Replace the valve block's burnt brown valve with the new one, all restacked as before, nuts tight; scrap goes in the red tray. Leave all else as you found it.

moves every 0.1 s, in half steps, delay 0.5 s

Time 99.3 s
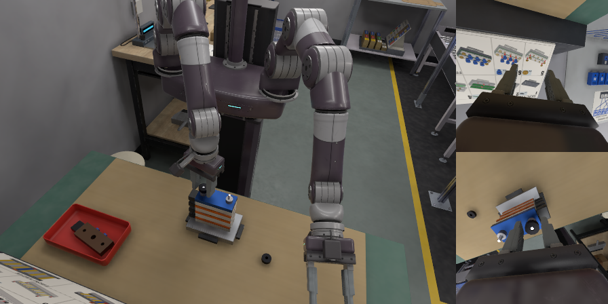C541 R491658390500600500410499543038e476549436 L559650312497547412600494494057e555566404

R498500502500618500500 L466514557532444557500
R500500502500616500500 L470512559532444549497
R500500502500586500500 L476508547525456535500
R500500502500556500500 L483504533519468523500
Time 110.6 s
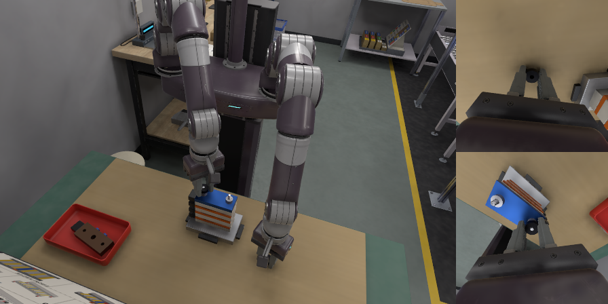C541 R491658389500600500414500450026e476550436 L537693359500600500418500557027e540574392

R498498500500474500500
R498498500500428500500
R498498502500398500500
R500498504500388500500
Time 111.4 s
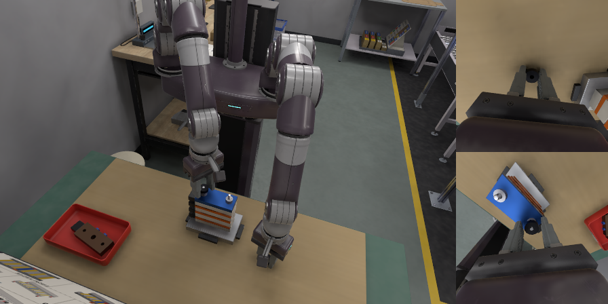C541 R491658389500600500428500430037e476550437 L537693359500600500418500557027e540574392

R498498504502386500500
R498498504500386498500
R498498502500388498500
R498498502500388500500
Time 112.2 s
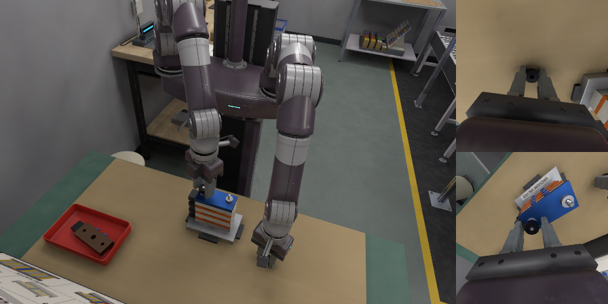C541 R491658390500600500579500439037e476550437 L537693359500600500418500557027e540574392

R498498502500386500500
R498498502500386500500
R498498504500388500500
R500498504500388500500
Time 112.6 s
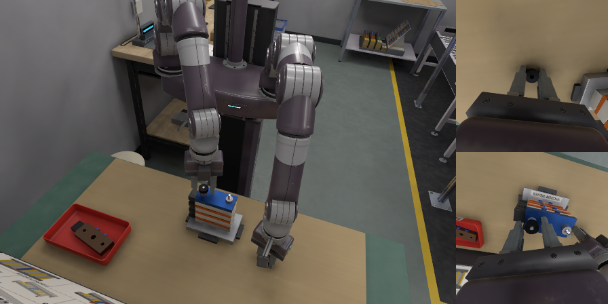C541 R491658389500600499598500519037e476550437 L537693359500600500418500557027e540574392

R500498502500386500500
R498498502500386500500
R498500502500386500500 L498494504
R498500504500386500500 L498486504
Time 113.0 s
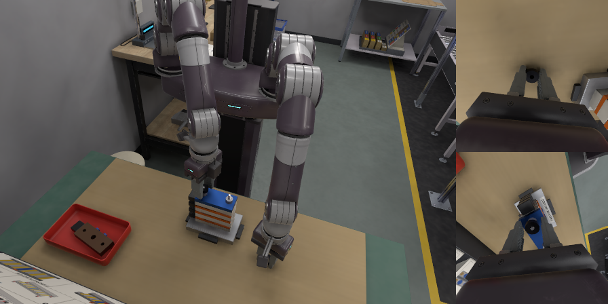C541 R491658389500600499550500587037e476550437 L537693359500600500418500557027e540574392

R498498504500388500500 L500472504500498500500
R498496504500388500500 L502454508500494500500
R500498502500412498462 L503436514500490500500
R500498502500456498500 L503422516500486500500
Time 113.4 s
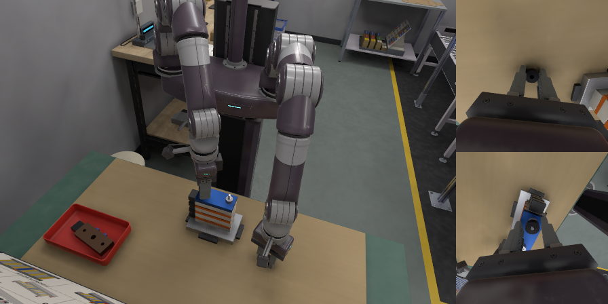C541 R491658389500600500468500595037e476551437 L537693359500600500418500557027e540574392

R498498502500514500500 L503414518500482500500
R498498502498570500500 L505412520500480500500
R498498502498604500500 L505412520502482500500
R498498502500614500500 L505410520502482500500
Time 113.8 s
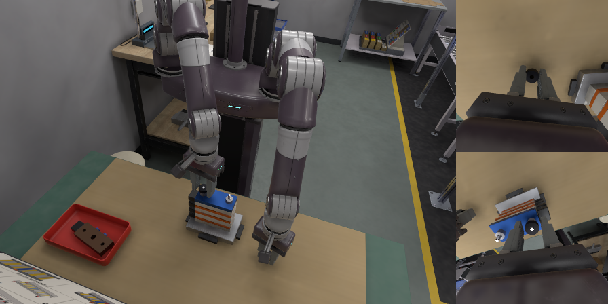C541 R491658389499600500408499538037e476551437 L537687359500600500417500556027e540568394

R500498502500614500500e502496494 L505414520502482500500e503464526
R500498502500616500500e502498494 L503422520502482500500e505446540
R500498502500614500500 L503436516500486500500
R500498502500614502500 L502456512500492500500
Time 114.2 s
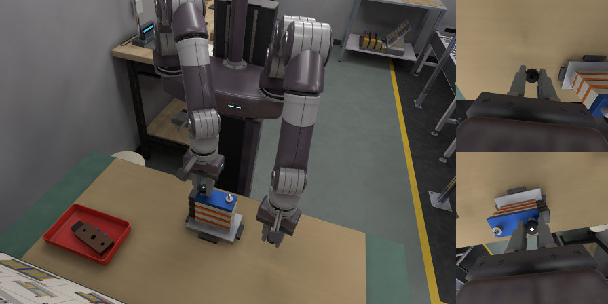C541 R491658390500600500409500542026e476551437 L538670363500600499411500545027e541553401

R500498502500614502500 L500474506500496500500
R500498502500614500500
R500498502498614500500 L498496502500498500500
R500498502498616500500
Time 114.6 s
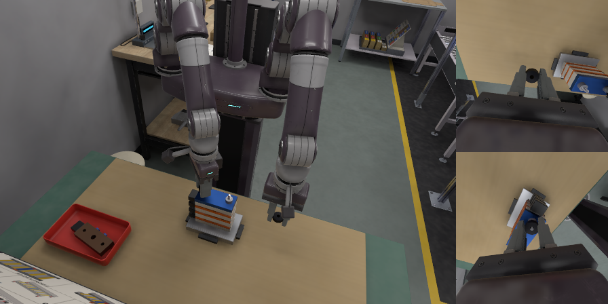C541 R491658390500600500473500596026e476550436 L539652366500600500405500533027e542540410

R498498502498616500500
R498498502498616500500
R498498502500614502500
R498498502500614502500
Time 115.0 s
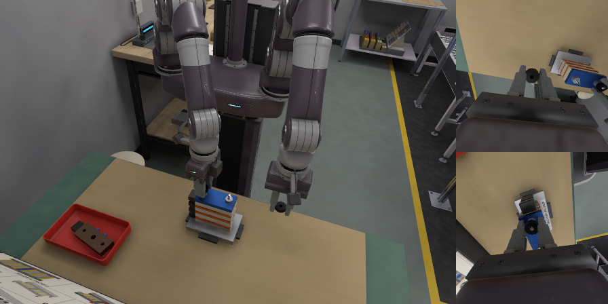C541 R491658390500600500554500584026e476550436 L540646368500600499404500529027e543535414

R498498502500614502500
R498498502498616502500
R498498502498616502500
R498498502500614500500
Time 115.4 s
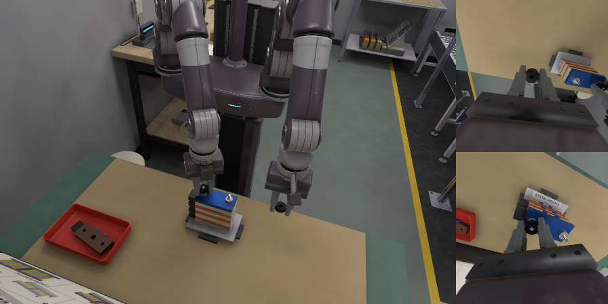C541 R491658390500600500599500514026e476550436 L540646368500600499404500528027e543535414

R498498502500616500500
R500500502500618500500
R500500502498590500500
R500498502498544500500
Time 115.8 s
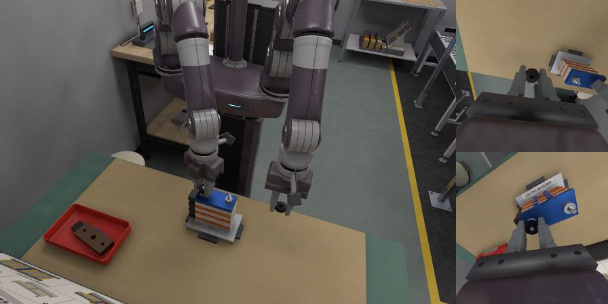C541 R491658390500600500582500443026e476550436 L540646368500600499404500528027e543535414

hold
hold
hold
R498498502500532500500
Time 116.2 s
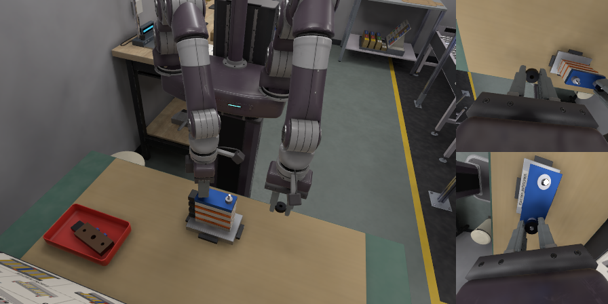C541 R491659390500600500501500400026e476550436 L540646368500600499404500528027e543535414

R498498502500556500500
R498498502500542500500
R498498502500516500500
hold
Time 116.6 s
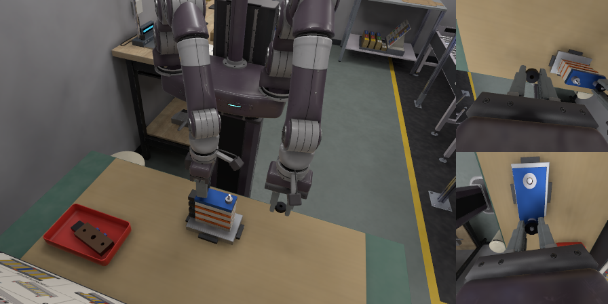C541 R491659390500600500482500402026e476550436 L540646368500600499404500528027e543535414

hold
R500498502500500500517
hold
hold
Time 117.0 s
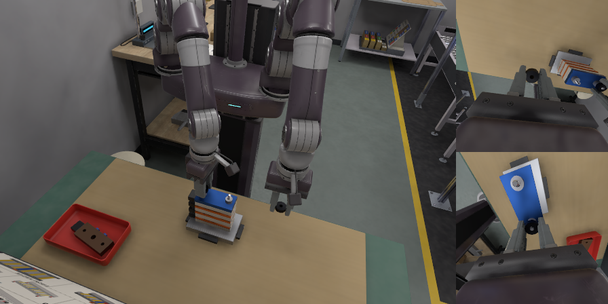C541 R491659390500600500457500410026e476550436 L540646368500600499404500528027e543535414

hold
R498494502
R498486504
R494474506
R488462508
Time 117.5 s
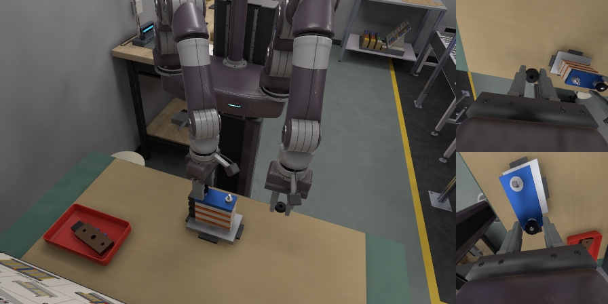C541 R491658389500600500457500410043e476550436 L540646368500600499404500528027e543535414

R473456517
R451460528
R429468537 L492496506500502500500
R412476545 L482496513500506500500
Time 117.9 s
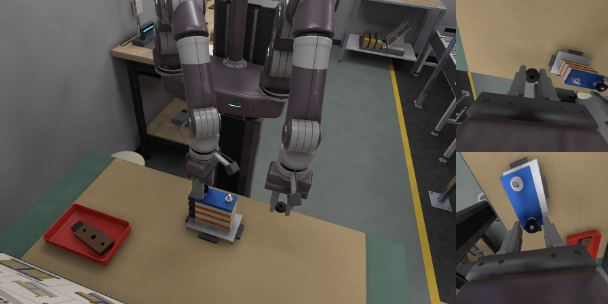C541 R491657390500600500457500410043e476550437 L540646368500600499404500528027e543535414

R402482552 L465496521500512498500
R400484554 L445496532500518500500
R404484552 L428496543500524500500
R410486547 L416496547500528500500
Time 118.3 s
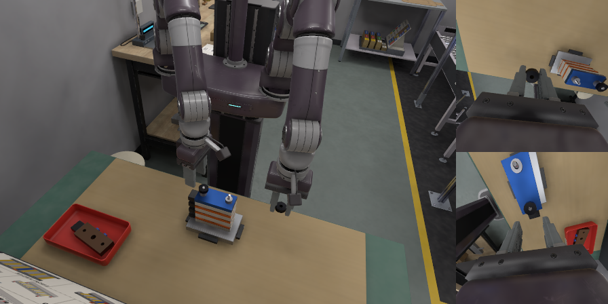C541 R484648393500600500457500410043e472542441 L540646368500600500404500528027e543535414

R427488539 L416496549502528500500
R451492528 L422496547502526502500
R473496515 L437498536502522502500
R490498506 L457498524500514502500
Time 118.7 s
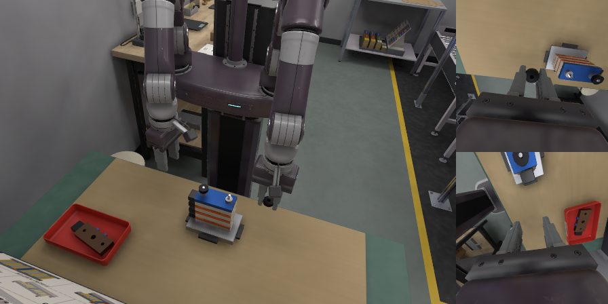C541 R463644403500600500457500410043e461534449 L531646373500600499408500538027e539534416

L477498515500508502500
hold
hold
hold
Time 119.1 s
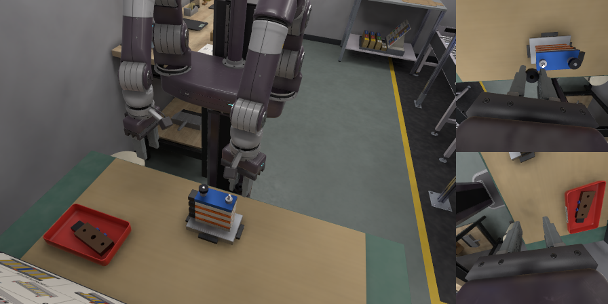C541 R450642410500600500457500410043e454530454 L514645382501600500417501556027e529532421

hold
hold
hold
L500498502
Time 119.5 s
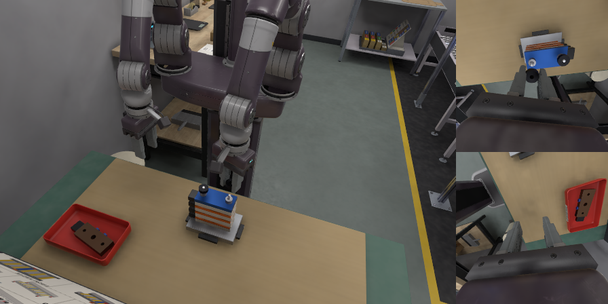C541 R449642410500600500457500410043e453530455 L509645385500600500420500560027e526532423

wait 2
L500504502
L500512502
L500522500
L498526500
L500524502
L500516502
L500506502
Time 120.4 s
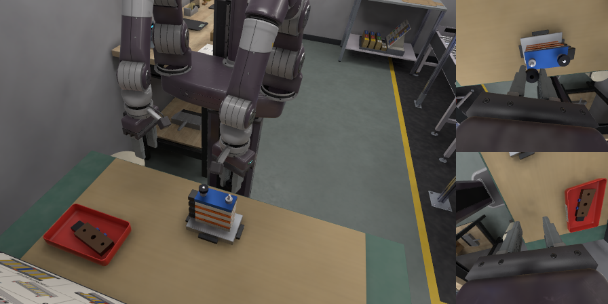C541 R449642410500600500457500410043e453530454 L509646385500600500420500560027e526532423

hold
hold
hold
hold
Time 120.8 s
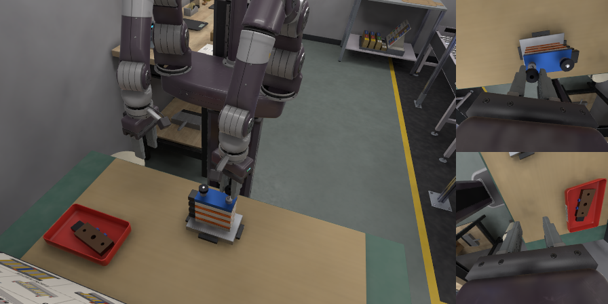C541 R449642410500600500457500410043e453530454 L509652384500600500420500560027e525535420

L500500500
L502504500
L502510502
L500514502
L500514502
L500512502
